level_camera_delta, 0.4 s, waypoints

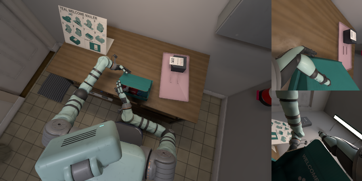R -72 813 298, 7 34 94, -35 -87 34, 25, tips 47 87 62, 22 120 82, 3 128 86. L -45 885 451, 84 15 -52, -17 -84 -51, 81, tips 12 11 103, 18 -88 105, 3 -89 105. Base. Camera 1797, 1 95 32, 100 -1 0

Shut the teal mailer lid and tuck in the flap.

R505525505500500500501t500500500i500500500m500499500 L498500498503499499500t500500500i500499499m500500501 B500499500
